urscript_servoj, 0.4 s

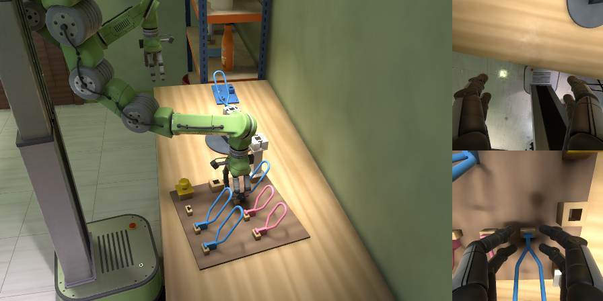R joints 29 6 34 55 138 119 20, 475 -420 860, -4 0 -100, -2 100 0, 38, tips 18 -27 147, 18 27 147, -18 27 146, -18 -27 146. L joints -2 -60 91 87 107 163 -161, 340 187 1046, 0 0 -100, 0 -100 0, 126, tips 18 74 147, 18 -74 147, -18 -74 147, -18 74 147. Torso joints 809. Base. Camera 102 -1337 1737, 28 76 -59, 94 -33 1
servoj([0.5013, 0.1029, 0.5947, 0.9555, 2.4163, 2.0777, 0.3473]) # right
rq_move(179) # right
set_thumb([0.018, -0.027, 0.147]) # right
set_index([0.018, 0.027, 0.147]) # right
set_middle([-0.018, 0.027, 0.146]) # right
set_ring([-0.018, -0.027, 0.146]) # right
servoj([-0.0394, -1.0489, 1.5950, 1.5111, 1.8633, 2.8430, -2.8100]) # left
rq_move(0) # left
set_thumb([0.018, 0.074, 0.147]) # left
set_index([0.018, -0.074, 0.147]) # left
set_middle([-0.018, -0.074, 0.147]) # left
set_ring([-0.018, 0.074, 0.147]) # left
set_torso([0.809])
set_base([0.000, 0.000, 0.0000])

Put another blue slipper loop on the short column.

servoj([0.4732, 0.2382, 0.4822, 0.8561, 2.4752, 1.9704, 0.4347]) # right
rq_move(186) # right
set_thumb([0.019, -0.024, 0.147]) # right
set_index([0.018, 0.024, 0.147]) # right
set_middle([-0.018, 0.025, 0.146]) # right
set_ring([-0.018, -0.024, 0.146]) # right
servoj([-0.0393, -1.0497, 1.5948, 1.5122, 1.8634, 2.8430, -2.8100]) # left
set_base([0.000, 0.000, 0.0001])
